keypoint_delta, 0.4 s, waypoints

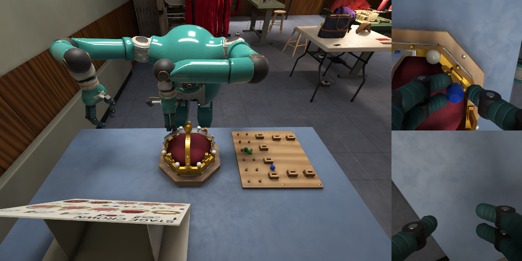R -366 449 539, 0 100 1, -45 1 -89, 40, tips 0 -29 145, 12 28 146, -12 28 146. L -102 484 533, 0 100 1, 1 -1 100, 18, tips 0 19 145, 12 -15 146, -12 -17 146. Base. Camera 1421, -1 70 72, 100 2 0

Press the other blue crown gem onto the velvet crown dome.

R500500500502500504498500496t500500500i500500500m500500500 L500486500500500506500500494t500502500i500495500m500497500
